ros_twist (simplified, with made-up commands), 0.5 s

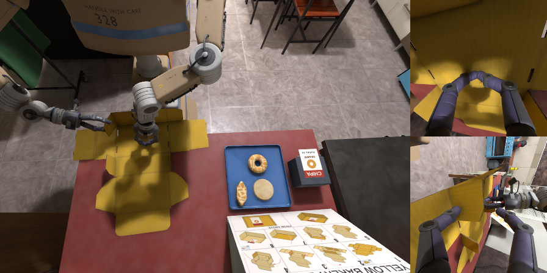R 365 -135 75, 8 91 -40, 3 40 92, 67, tips 0 -42 146, 0 41 147. L 425 12 17, 16 -20 -97, 3 98 -20, 0, tips 0 3 143, 0 -6 146. Base. Camera 713 211 800, -37 6 -93, 5 100 5

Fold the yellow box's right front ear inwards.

right_twist: {linear: {x: -0.027, y: 0.102, z: -0.004}, angular: {x: 0.00, y: 0.00, z: 0.61}}
right_gripper: {position: 0.065}
right_thumb: {thumb_x: 0.000, thumb_y: 0.003, thumb_z: -0.001}
right_index: {index_x: 0.000, index_y: 0.000, index_z: 0.000}
left_twist: {linear: {x: 0.000, y: 0.000, z: 0.000}, angular: {x: 0.00, y: 0.00, z: 0.00}}
left_gripper: {position: 0.000}
left_thumb: {thumb_x: 0.000, thumb_y: 0.000, thumb_z: 0.000}
left_index: {index_x: 0.000, index_y: 0.000, index_z: 0.000}
cmd_vel: {linear: {x: 0.000, y: 0.000}, angular: {z: 0.000}}
